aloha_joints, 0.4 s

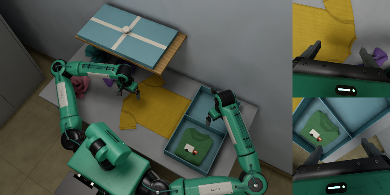R joints 104 57 -78 104 104 -111 -10, 534 -326 219, 0 0 -100, 87 -49 0, 110. L joints 108 47 -88 119 109 -97 74, 467 182 164, 0 0 -100, 0 100 0, 110. Torso joints 469. Base. Camera -96 -393 1452, 39 32 -86, 52 -85 -8
[1.890, 0.818, -1.530, 2.081, 1.896, -1.700, 1.289, 1.00, 1.819, 0.998, -1.356, 1.810, 1.815, -1.942, -0.181, 1.00, 0.469, 0.000, 0.000, 0.000]

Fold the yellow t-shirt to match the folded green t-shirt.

[1.892, 0.817, -1.529, 2.078, 1.898, -1.701, 1.289, 1.00, 1.821, 0.998, -1.355, 1.809, 1.816, -1.945, -0.181, 1.00, 0.429, 0.000, 0.000, 0.000]
